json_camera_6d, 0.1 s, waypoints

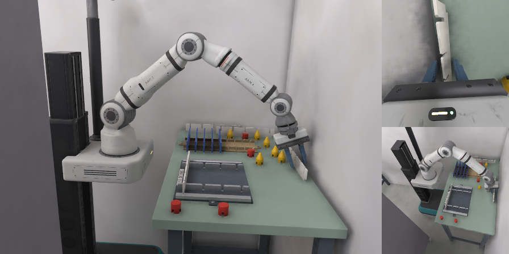R 387 126 1167, 34 91 23, -94 31 14, 36. Camera 458, 2 -96 -27
{"arm": {"position": [0.387, 0.126, 1.167], "rotation": [-0.060, 0.268, -0.961, -0.940, 0.309, 0.145], "gripper": 0.036}}

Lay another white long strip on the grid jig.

{"arm": {"position": [0.387, 0.126, 1.167], "rotation": [-0.059, 0.265, -0.962, -0.942, 0.305, 0.142], "gripper": 0.000}}
